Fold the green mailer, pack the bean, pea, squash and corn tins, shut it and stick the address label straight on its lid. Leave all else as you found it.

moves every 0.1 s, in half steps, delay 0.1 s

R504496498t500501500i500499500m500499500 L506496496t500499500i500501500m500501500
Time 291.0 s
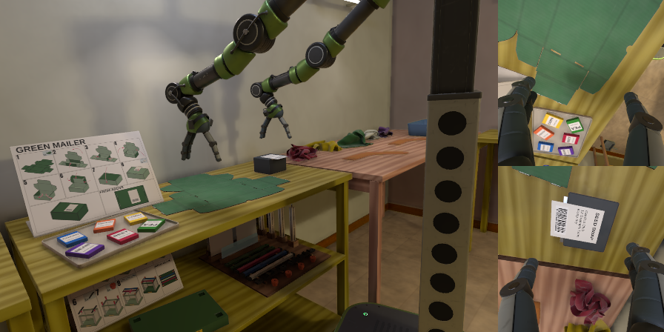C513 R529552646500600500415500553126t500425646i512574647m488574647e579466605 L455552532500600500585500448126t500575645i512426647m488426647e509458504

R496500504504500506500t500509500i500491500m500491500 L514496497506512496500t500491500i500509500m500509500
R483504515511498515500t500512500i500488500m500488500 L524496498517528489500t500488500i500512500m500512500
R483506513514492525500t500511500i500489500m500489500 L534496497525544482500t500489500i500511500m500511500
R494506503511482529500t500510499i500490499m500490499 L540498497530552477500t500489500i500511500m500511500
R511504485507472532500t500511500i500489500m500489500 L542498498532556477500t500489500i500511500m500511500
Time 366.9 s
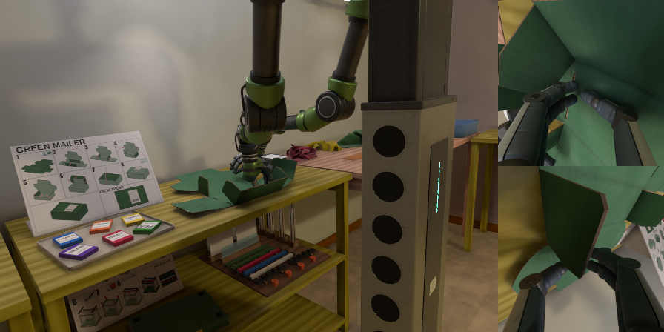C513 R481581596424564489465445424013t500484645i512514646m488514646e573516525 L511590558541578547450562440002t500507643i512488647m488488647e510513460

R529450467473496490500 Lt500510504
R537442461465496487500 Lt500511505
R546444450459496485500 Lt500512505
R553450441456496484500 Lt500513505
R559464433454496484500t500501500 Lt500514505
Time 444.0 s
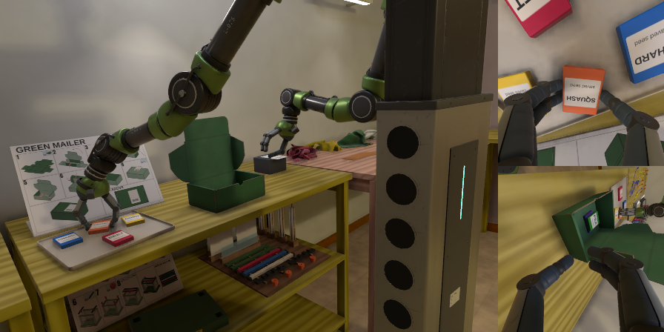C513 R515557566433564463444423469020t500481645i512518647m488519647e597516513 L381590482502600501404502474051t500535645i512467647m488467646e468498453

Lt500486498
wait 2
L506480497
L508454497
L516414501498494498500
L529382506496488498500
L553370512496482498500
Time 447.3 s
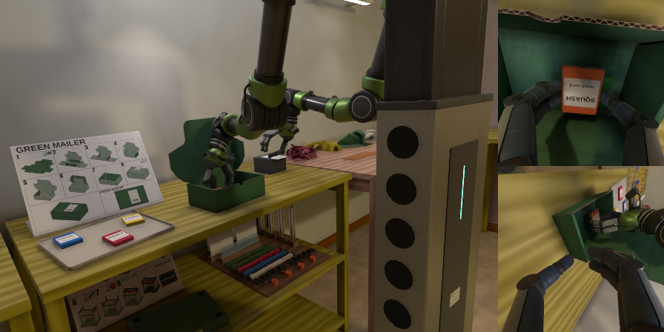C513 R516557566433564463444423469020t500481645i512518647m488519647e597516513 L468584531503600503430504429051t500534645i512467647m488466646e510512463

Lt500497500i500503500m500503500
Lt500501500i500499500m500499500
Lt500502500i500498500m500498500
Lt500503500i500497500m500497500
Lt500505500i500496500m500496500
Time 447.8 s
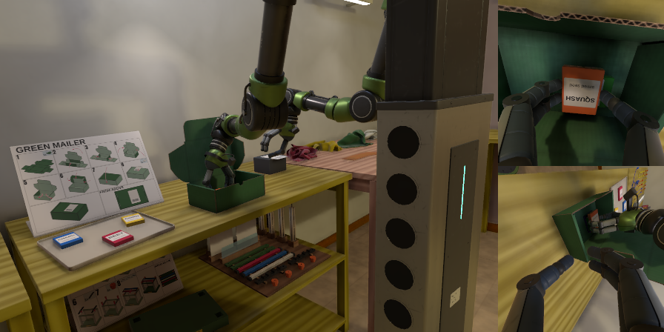C513 R516557566433564463444423469020t500481645i512518647m488519647e597516513 L468584532502600502430503428055t500536645i512464647m488464647e510512463

Lt500505501i500496500m500496500
Lt500505501
hold
Lt500502500
hold
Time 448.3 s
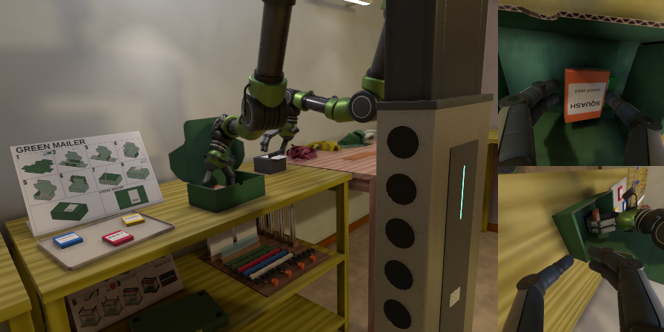C513 R516557566433564463444423469020t500481645i512518647m488519647e597516513 L468585531503600503430504429065t500543646i512460647m488460647e510512463

hold
hold
Lt500499500
L500482498
L500454498
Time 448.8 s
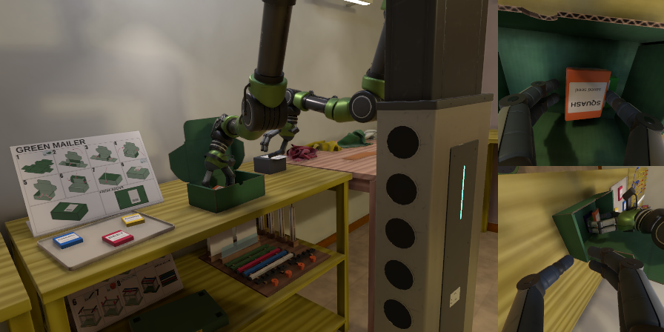C513 R516557566433564463444423469020t500481645i512518647m488519647e597516513 L468585531503600503430504429066t500543645i512460647m488460647e510512463

L501420494500502500500t500498500i500502500m500502500
L503390488502508500500i500500499m500501500
L491382471502512500500i500500499m500499500
L469392446500514500500i500499500m500499500
L441420423498512500500
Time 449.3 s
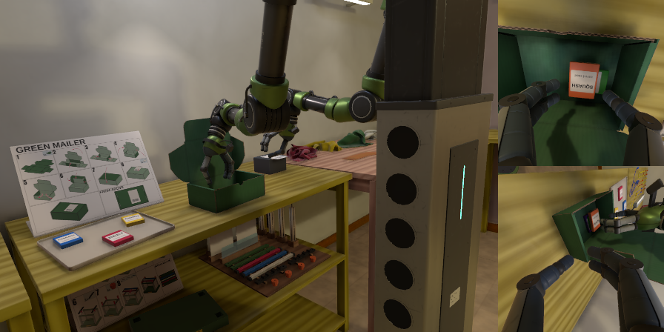C513 R516557566433564463444423469020t500481645i512518647m488519647e597516513 L468569530503600504428505431063t500541645i512461646m488461647e511514459

L420452404496510500500
L405478394496508500500
L400492390496508500500
L396500392494506501500
L393500399494506503500
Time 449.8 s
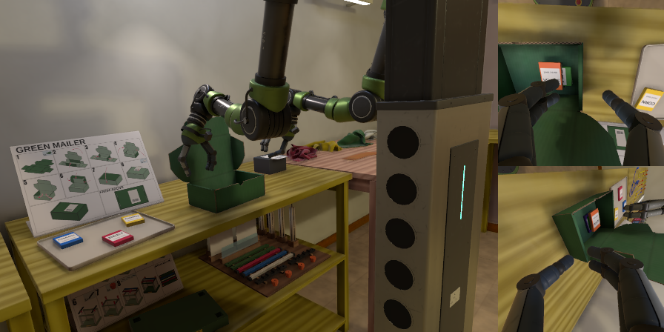C513 R516557566433564463444423469020t500481645i512518647m488519647e597516513 L453559512504600502423504436064t500541645i512460646m488460647e510517450

L386502409496508502500
L375504426498508504500
L369512443498510504500
L362520460499510506500
L361532470501510506500
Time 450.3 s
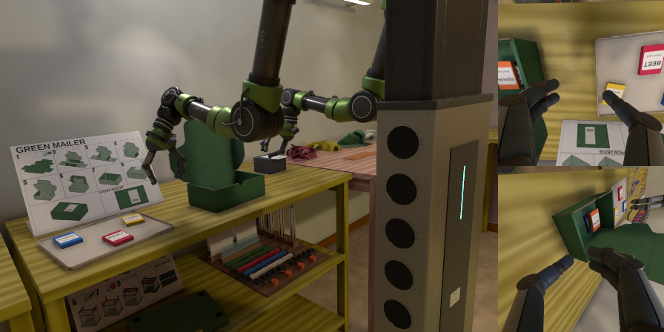C513 R516557566433564463444423469020t500481645i512518647m488519647e597516513 L429560495503600500420502440064t500541645i512460646m488460647e504516447

L361544476503512506500
L388542481502510504500
L431528488
L467512495
hold
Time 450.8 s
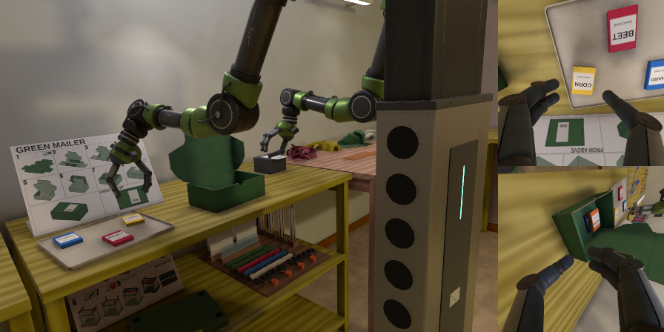C513 R515557566433564463443423469020t500481645i512518647m488519647e597516513 L403568490501600500416501446064t500541645i512460646m488460647e489511451

hold
hold
L497542510502498498500
L491584517506496496500
L493606517
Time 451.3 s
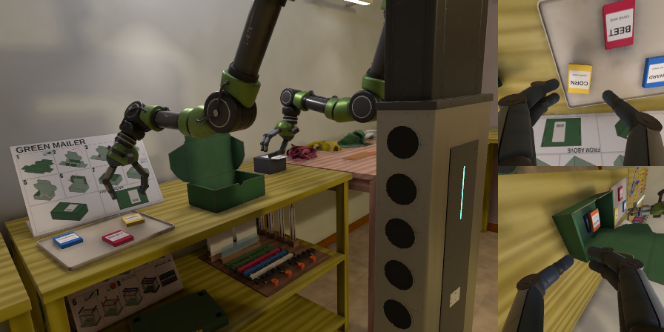C513 R516557566433564463444423469020t500481645i512518647m488519647e597516513 L402571491501600500416501446064t500541645i512460646m488460647e487510452

L497600510504498496500
L500580504
L502558500
L504534498
Lt500496500i500504500m500504500
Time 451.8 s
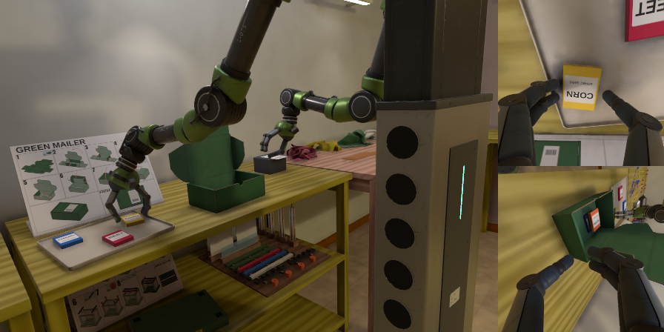C513 R515557566433564463444423469020t500481645i512518647m488519647e597516513 L401588493504600502417504445064t500541645i512460646m488460647e483507455

L506506499t500489500i500511500m500510500
L506506501500500500500t500495500i500504500m500504500
Lt500489498i500507499m500507499
Lt500486497i500508498m500509498
hold
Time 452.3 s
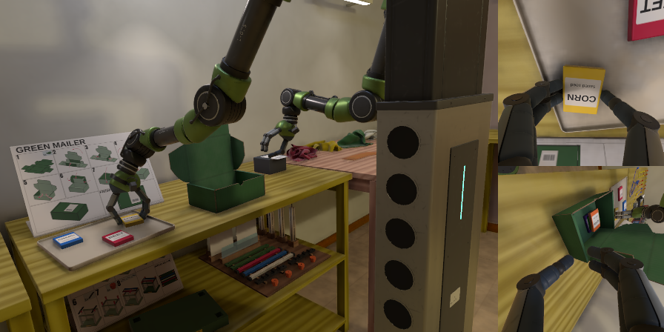C513 R516557566433564463444423469020t500481645i512518647m488519647e597516513 L401590493502600502417503445053t500537645i512466646m488466647e483506456

Lt500486498i500510498m500510498
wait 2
L506480499
L508454499
L516412501500496500500
L532380501498492500500
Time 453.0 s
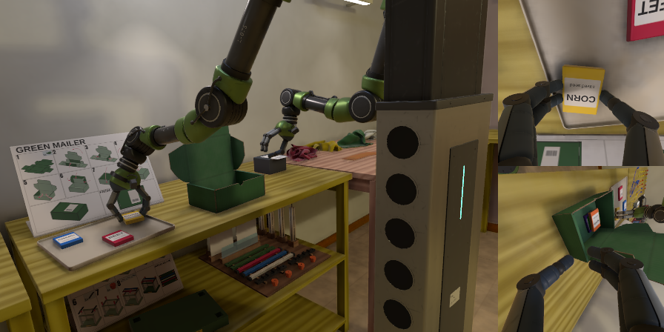C513 R515557566433564463443423469020t500481645i512518647m488519647e597516513 L401586493503600502417503445051t500535645i512467646m488467646e484507455

L554368501498490500500
L577374504496490500500
L605402505496490498500
L627430511498492498500
L642460520500492498500
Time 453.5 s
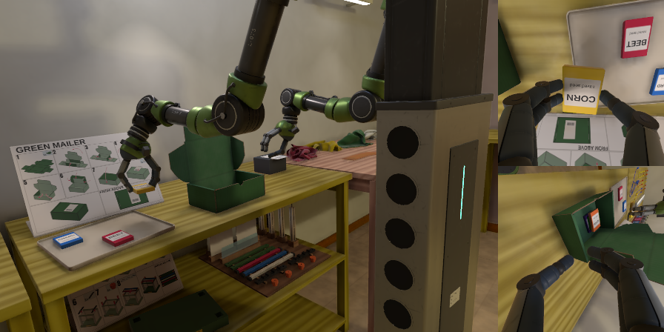C513 R516557566433564463444423469020t500481645i512518647m488519647e597516513 L414563494502600500420502440051t500535645i512467646m488467646e494512451

L647476530500494496500
L643486548500494496500
L634490569502496498500
L626492588504496498500
L619494600506496499500
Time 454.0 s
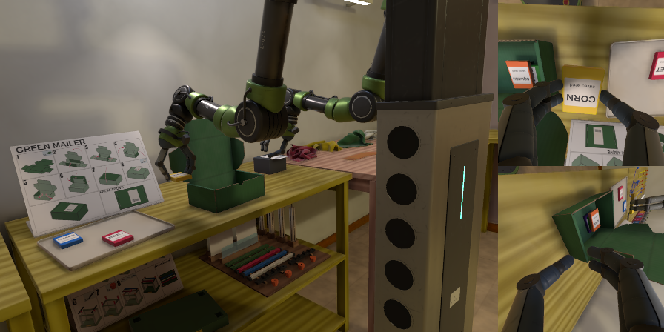C513 R516557566433564463444423469020t500481645i512518647m488519647e597516513 L442559503503600501423503437051t500535645i512467646m488467646e507517447

L613494605506496499500
L609498607506496499500
L603518606504494500500
L591544597502492498500
L556582567498488498500
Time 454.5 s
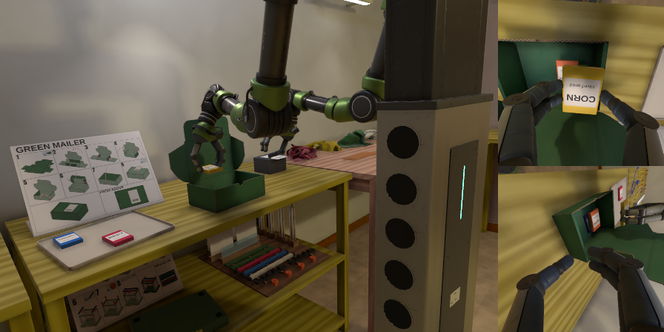C513 R516557566433564463444423469020t500481645i512518647m488519647e597516513 L464560524502600504425504434051t500535645i512467646m488467646e511516454

L521608538498486498500
L503604514498488500500
L496582502
L500554498
L500534498
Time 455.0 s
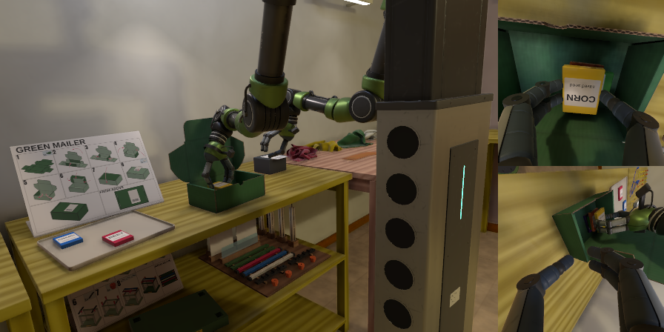C513 R515557566433564463444423469020t500481645i512518647m488519647e597516513 L468578531502600502430503429051t500535645i512467646m488467646e511513462

L502518498
Lt500490499i500507499m500508499
Lt500497500i500503500m500503500
Lt500501500i500499500m500499500
Lt500502500i500498500m500498500
